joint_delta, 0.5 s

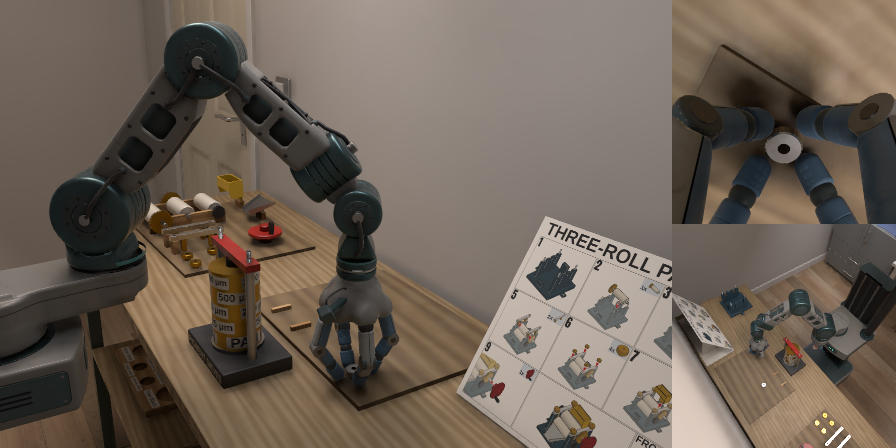R joints -6 38 30 111 0 38 -110, 539 -175 27, 0 0 -100, 21 98 0, 29, tips 0 -23 158, 25 0 158, 0 25 158, -27 0 157. Torso joints 592. Base. Camera 77 -904 562, 48 82 -33, 87 -50 1

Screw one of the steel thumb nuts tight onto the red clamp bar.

R500500500500499500500479t500504500i495500500m500496500r509500500 B500500500
